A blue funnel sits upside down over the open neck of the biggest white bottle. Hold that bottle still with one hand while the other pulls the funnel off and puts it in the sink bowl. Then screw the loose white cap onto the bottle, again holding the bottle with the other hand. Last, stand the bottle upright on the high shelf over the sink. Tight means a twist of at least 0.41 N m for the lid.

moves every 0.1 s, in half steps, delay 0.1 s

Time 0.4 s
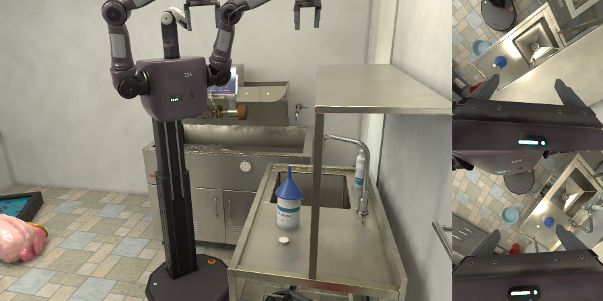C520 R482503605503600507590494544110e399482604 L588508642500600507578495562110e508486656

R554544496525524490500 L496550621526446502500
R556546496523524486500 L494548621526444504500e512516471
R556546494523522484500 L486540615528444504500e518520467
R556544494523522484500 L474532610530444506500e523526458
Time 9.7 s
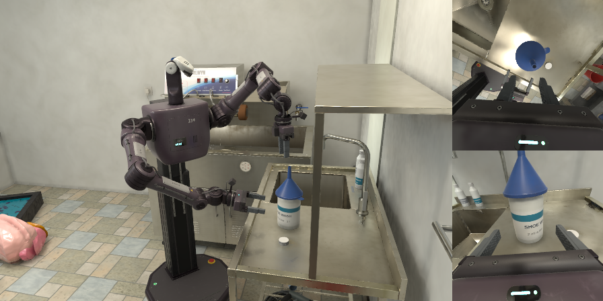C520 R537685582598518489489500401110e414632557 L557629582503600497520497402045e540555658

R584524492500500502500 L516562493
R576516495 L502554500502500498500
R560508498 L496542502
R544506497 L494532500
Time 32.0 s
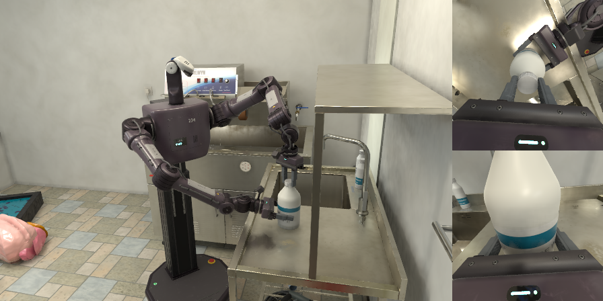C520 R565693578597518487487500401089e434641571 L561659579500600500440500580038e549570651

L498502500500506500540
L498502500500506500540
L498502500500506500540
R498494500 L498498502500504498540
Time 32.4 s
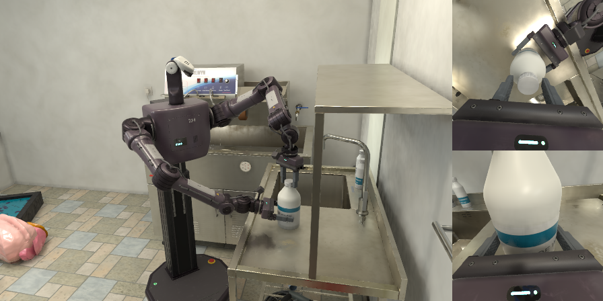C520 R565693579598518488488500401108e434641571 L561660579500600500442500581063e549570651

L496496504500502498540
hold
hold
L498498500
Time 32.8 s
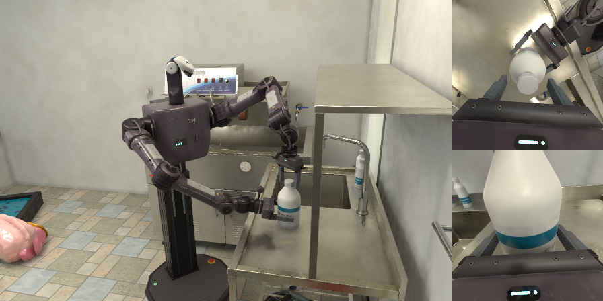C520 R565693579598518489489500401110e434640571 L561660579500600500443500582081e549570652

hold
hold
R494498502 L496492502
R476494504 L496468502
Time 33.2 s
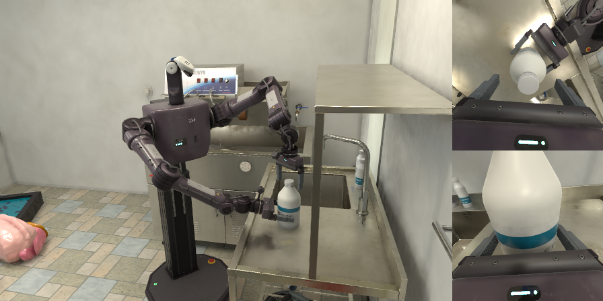C520 R565693579598518489489500401110e434640571 L561659579500600500443500582110e549570651

R456490505 L496442504498498502500
R434486507e461480463 L495426508494496504500
R424482509 L497426514491494509500
R432482509 L502458522487488515500
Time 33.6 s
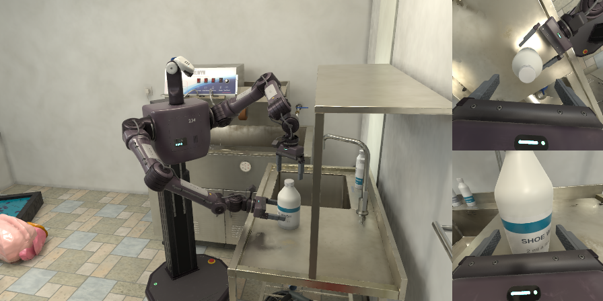C520 R554691580598518489489500401110e428638565 L561647580498600497441501581110e547566655

R446486508 L504498528481484519500
R458490507 L506524530479484521500
R464488507 L504530526477484522500
R464486505 L500534522477484520500e541572573
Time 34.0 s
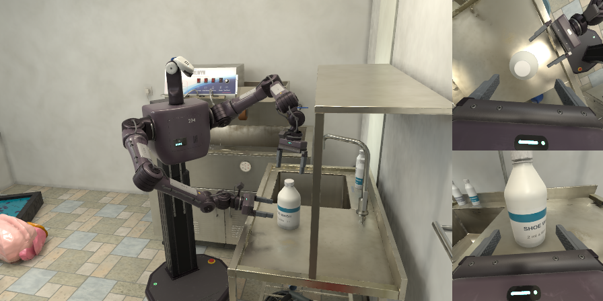C520 R543688581598518489489500401110e419635559 L562647586484597482432502573110e555570670

R462486503 L497534520475486520500e535582572
R466486502 L499536518475486520500e523578573
R468486504 L501538518475486518500
R470486504 L501542516473486518500
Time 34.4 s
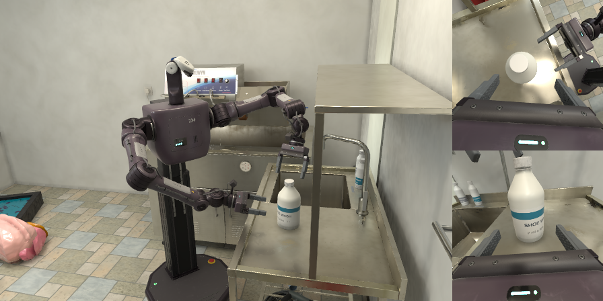C520 R536685582598518489489500401110e413632556 L563655590473589462423504564110e562587688

R470486504 L499542514473486518500
R470484504 L499542514473488516500
R470482504 L501542514471488516500
R472482502 L505542516471488518500
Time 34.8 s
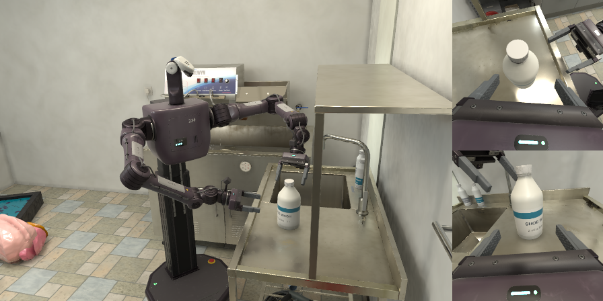C520 R530682583598518489489500401110e408630554 L564665593467575442417506555110e561600703

R472482502 L507542518473490518500
R470482504 L511542517473492518500
R470482504 L513542517471492520500
R470480504e464502497 L515540519471492520500
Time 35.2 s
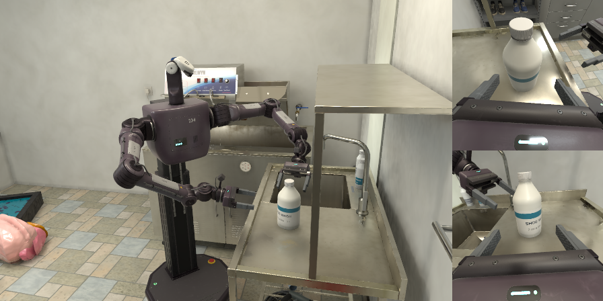C520 R524679584598518489489500401110e403628552 L566675596463555426412504547110e558607713

R470480504e464506499 L517538519473492518500
R472482504 L515532517475494516500e510508477
R478486504e490498499 L511526515479494514500e512516473
R486492501e492494499 L505514510487496509500e505510482
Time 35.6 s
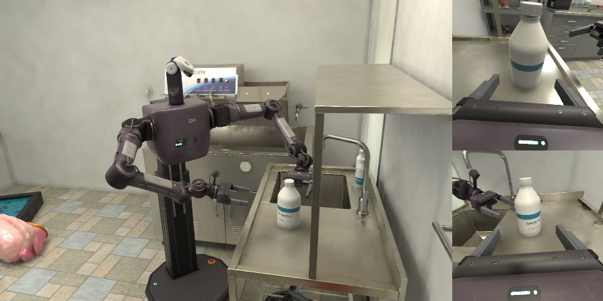C520 R518675584598518489489500401110e396627552 L570684600460535415409500542110e558609712

hold
hold
L498496500500500498500
hold
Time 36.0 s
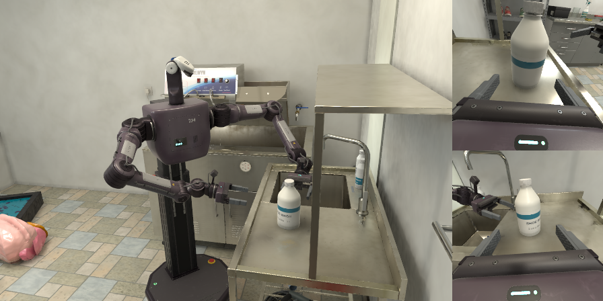C520 R517674584598518489489500401110e395627551 L571685601461530413409500541110e559611710

hold
hold
hold
R498498502
hold
R496498502
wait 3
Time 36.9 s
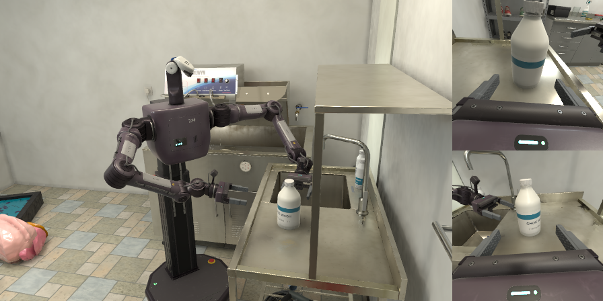C520 R517674585598518489489500401110e395627551 L571685601461531413409500541110e559611710

L488506479
L479514455
L469520436
L467522430
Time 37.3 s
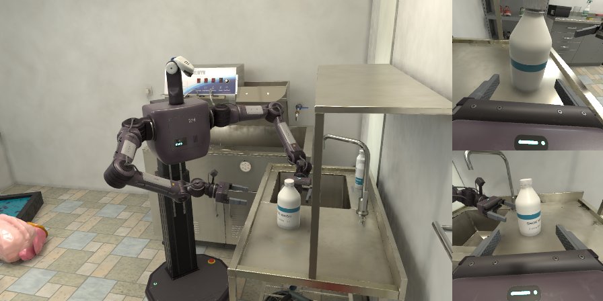C520 R517674585598518489489500401110e395627551 L568687594461531413409500541110e560612706

L467520436
L472516446
L477512460
L482508467
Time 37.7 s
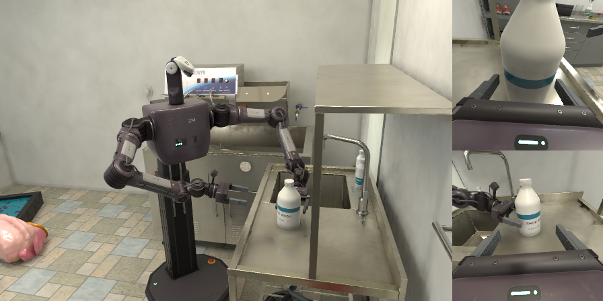C520 R517674584598518489489500401110e395627551 L562692580461531413409500541110e563616694

L486506475
L489504481
L493502490
hold
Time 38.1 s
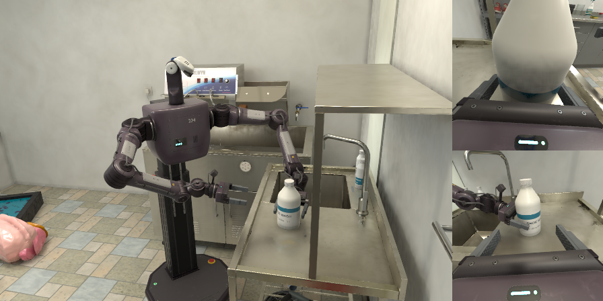C520 R517674584598518489489500401110e395627551 L559694575461530413409500541110e564618689

hold
L496498502500500500460
L496498502500500500460
L498500502500500500460
hold
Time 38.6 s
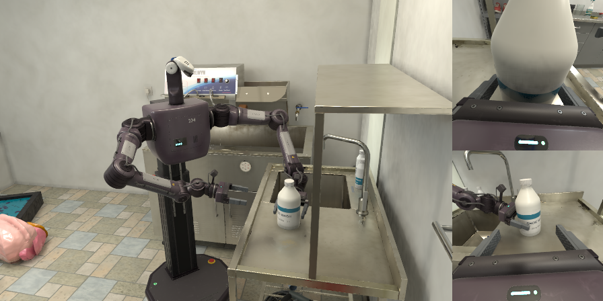C520 R517674585598518489489500401110e395627551 L559694575461530413409500541103e564618688

L498498500500500500460
L498498500500498500490
L498498500500498500490
L498498500500500500490
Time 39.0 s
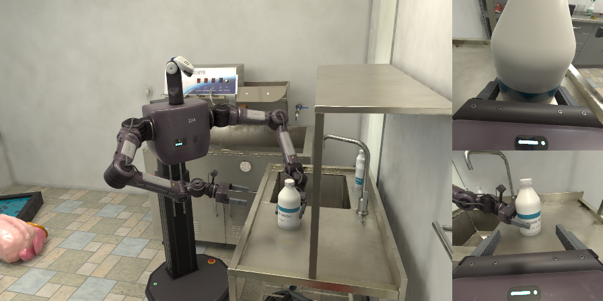C520 R517674585598518489489500401110e395627551 L559694575461530413409500541092e564618688

hold
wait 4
L496466502
L494434502
L482404507498504498500
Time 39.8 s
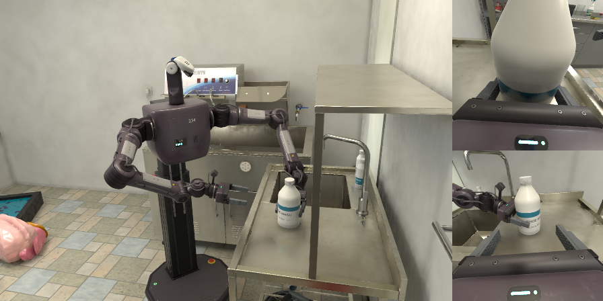C520 R517674584598518489489500401110e395627551 L559690576461531413409499541092e564617690

L467394518498508498500
L458392523498508500500
L456396523498508500500
R498500500 L454398523498510500500
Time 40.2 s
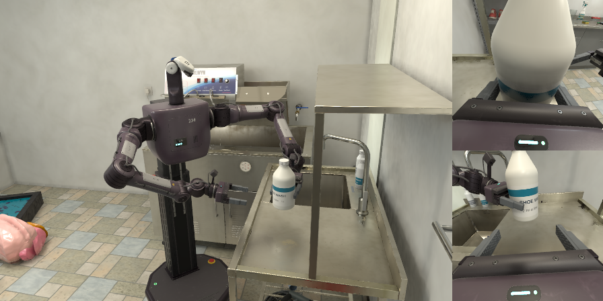C520 R517674585598518489489500401110e395627551 L553669580457531415411500545092e561609703

L454400525498510500500
L452400525498510500500
L452398525498510500500
L454398525498510500500
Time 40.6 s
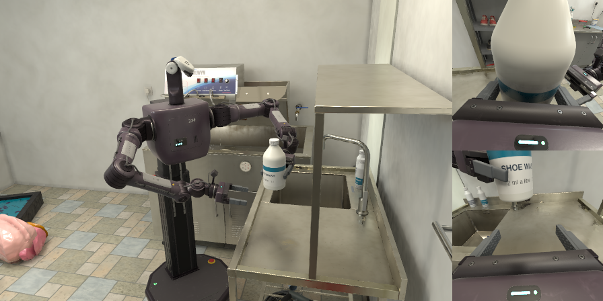C520 R517674584598518489489500401110e395627551 L543648585451531418414500551092e556608715

L460398525498508500500
L465396522498506500500
L473392518
L485390515e502504500
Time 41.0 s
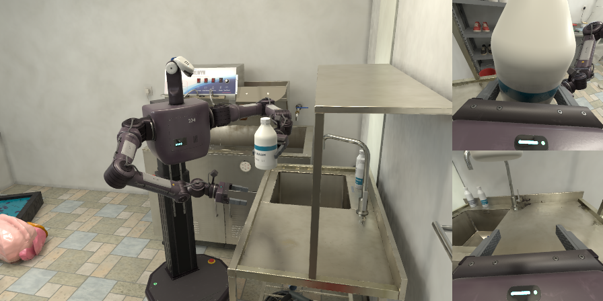C520 R517674584598518489489500401110e395627551 L535627590448531421417500555092e552608722

L495390512e507504489
L505390510498498500500
L512392505498494500500
L522394500498492500500
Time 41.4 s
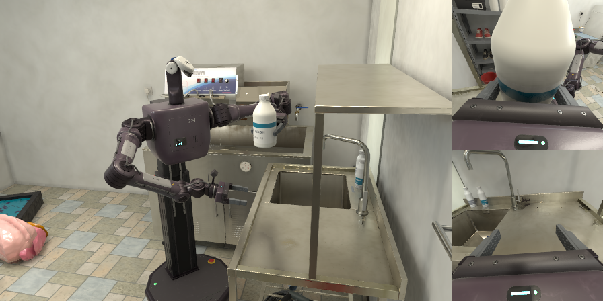C520 R517674584598518489489500401110e395627551 L536603593448531420416500554092e553609721

L532396498500490500500
L540398497500488500500
L546402495498486500500
L553406490498484500500
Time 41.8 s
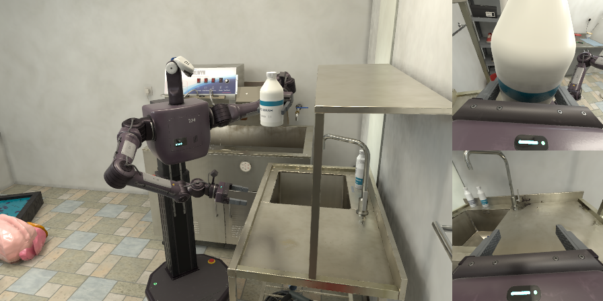C520 R517674584598518489489500401110e395627551 L544581592455531416412500547092e557603715

L557408488498484500500
L559410488498484500500
L561412488498482500500e505442454
L561412488500482498500
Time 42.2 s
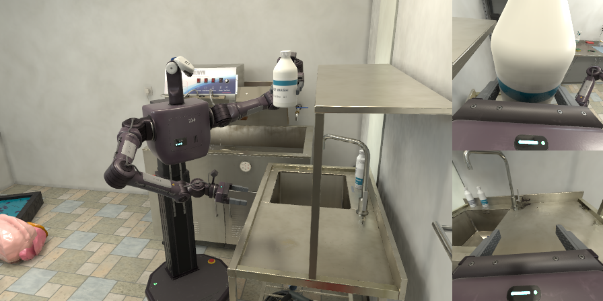C520 R517674584598518489489500401110e395627551 L558562589465530411407500536092e560594705

L559412488500482498500
L561412488498482500500
L561414488498482500500
L553424488500484500500e469422454
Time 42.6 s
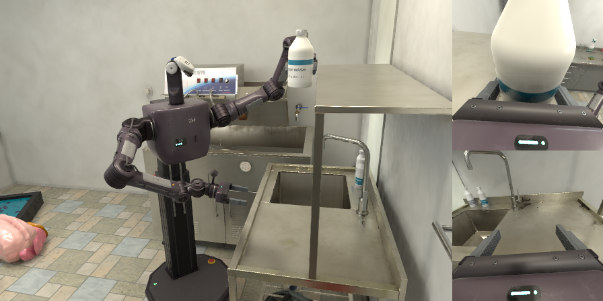C520 R517674584598518489489500401110e395627551 L573543586477530407403499524092e559579694

L543436491500486498500e463430464
L524460496
L506484500498496498500
hold
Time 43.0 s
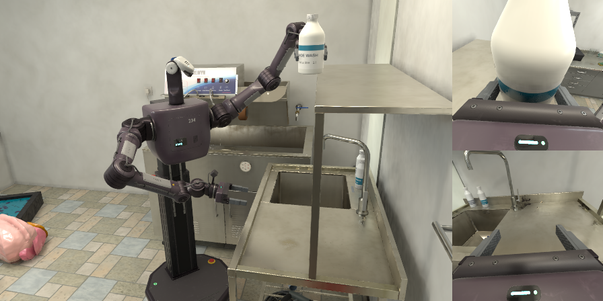C520 R517674584598518489489500401110e395627551 L581532585485531406401500516092e552565686

hold
L529496508500494500500
L561496512500486500500
L585498514500482500500e482474477
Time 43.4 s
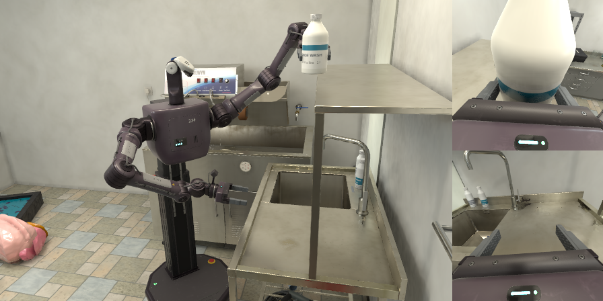C520 R517674584598518489489500401110e395627551 L586533585488530405401500512092e552565686

L597500517500480500500e478468465
L598502519498480498500e479474453
L585510518498482498500e487488453
L555522512500486498500e504508478
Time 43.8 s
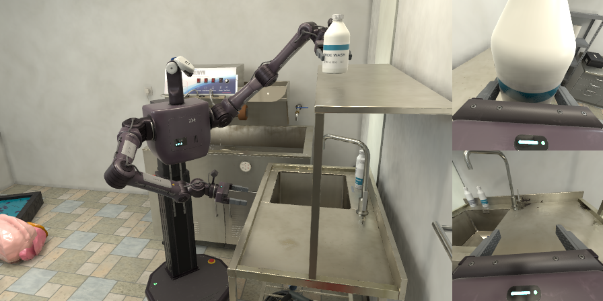C520 R517675584598518489489500401110e395627551 L608534589502530405400500498092e548558679

L525532506
L506532504500498500500
L496524504
L490510503
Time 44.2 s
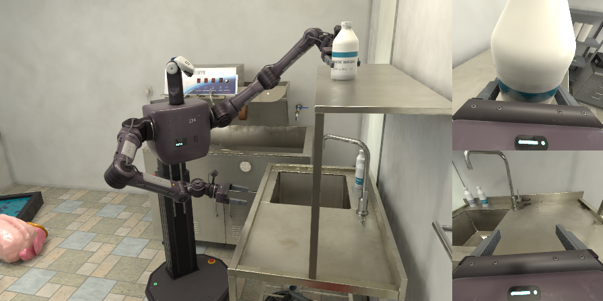C520 R517674584598518489489500401110e395627551 L615541590507531405400500493092e550562680

L490504503500500500500
hold
hold
L496506498502500500518
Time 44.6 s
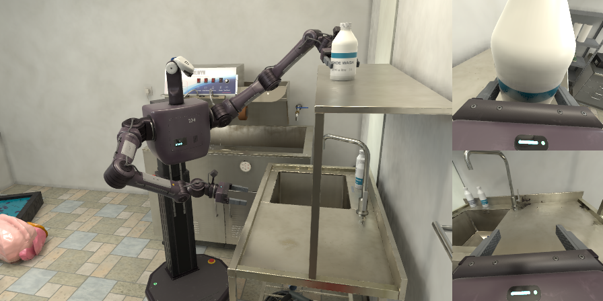C520 R517674584598518489489500401110e395627551 L615541590507530405400500493092e552564682

hold
hold
hold
hold
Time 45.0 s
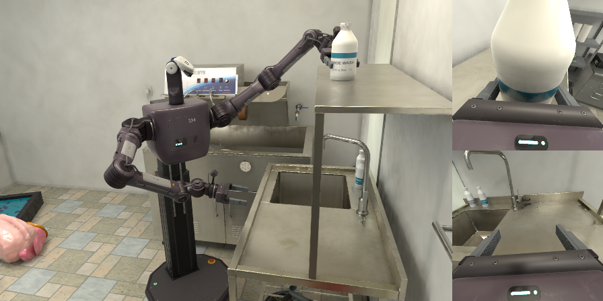C520 R517674585598518489489500401110e395627551 L615541590507530405400500493093e552564682

hold
L494498506
L492492527
L491484549
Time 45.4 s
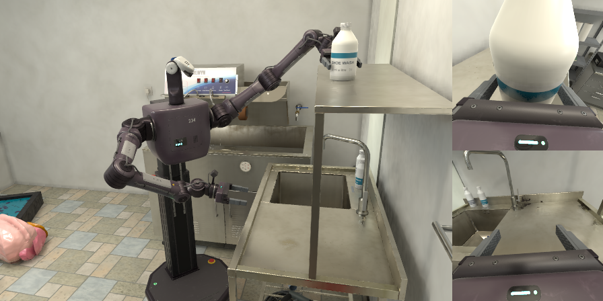C520 R517674584598518489489500401110e395627551 L615542591507531405400500493110e552564682

L491474569
L490470581e482480527
L488470585e480476523
L488472583e474470508
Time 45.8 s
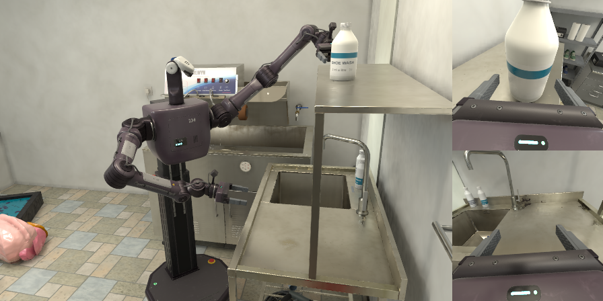C520 R517674585598518489489500401110e395627551 L614537606507530405400500493110e549561688

L489474571500500500500
L490478557
L492488533
hold
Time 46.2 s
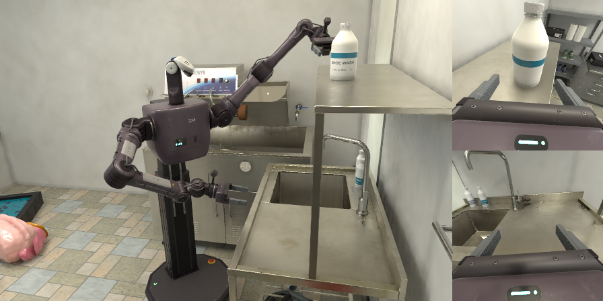C520 R517674584598518489489500401110e395627551 L613532621507530405400500493110e544556691

hold
hold
hold
hold
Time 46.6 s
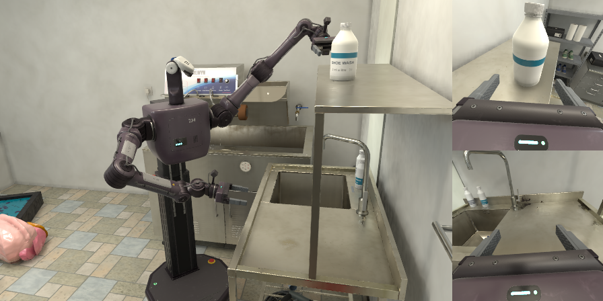C520 R517674584598518489489500401110e395627551 L613532621507530405400500493110e543555691

L492496503
L492498501
hold
hold
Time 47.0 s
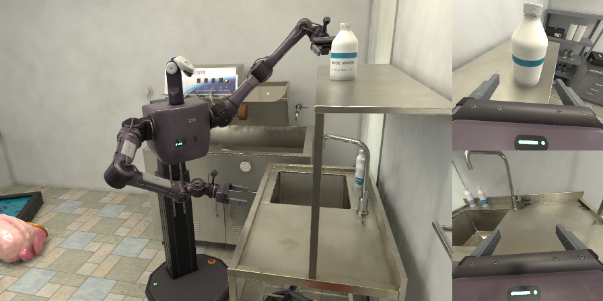C520 R517674585598518489489500401110e395627551 L612532621507530405400500493110e543555692

hold
hold
hold
hold
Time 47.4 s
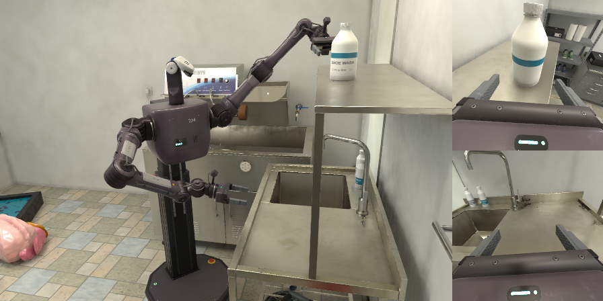C520 R517674584598518489489500401110e395627551 L612532621507530405400500493110e544555692

hold
hold
hold
hold
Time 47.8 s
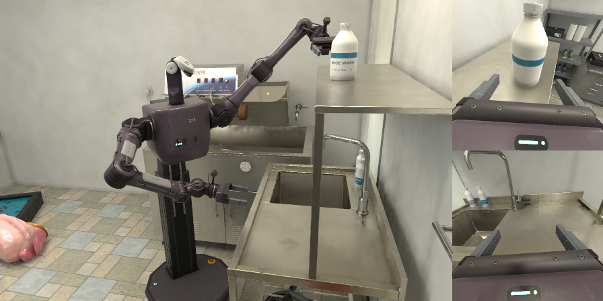C520 R517674584598518489489500401110e395627551 L612532621507530405400500493110e544555692

done
